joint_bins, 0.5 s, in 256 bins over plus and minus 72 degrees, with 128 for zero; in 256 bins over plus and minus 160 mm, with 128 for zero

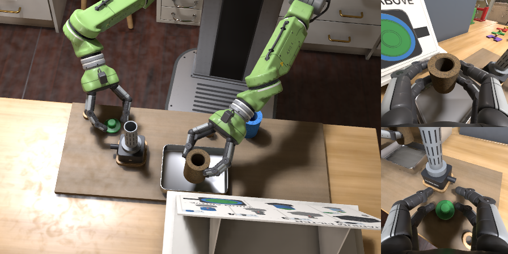R joints 31 -17 63 53 74 -91 49, 588 -298 858, 64 43 -63, 56 -83 0, 42, tips 18 -29 146, 18 29 147, -18 30 146, -18 -29 146. L joints -18 -12 76 24 42 -29 60, 693 -62 914, 77 -50 -39, -54 -84 0, 47, tips 19 31 146, 18 -33 146, -18 -32 146, -18 31 146. Torso joints 678. Camera 1272 -72 2021, -52 -2 -85, -16 99 7

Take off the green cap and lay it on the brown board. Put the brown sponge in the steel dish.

127 128 133 138 131 115 146 85 128 128 128 128 128 128 128 128 128 128 128 128 128 131 125 120 137 135 114 66 128 128 128 128 128 128 128 128 128 128 128 128 122
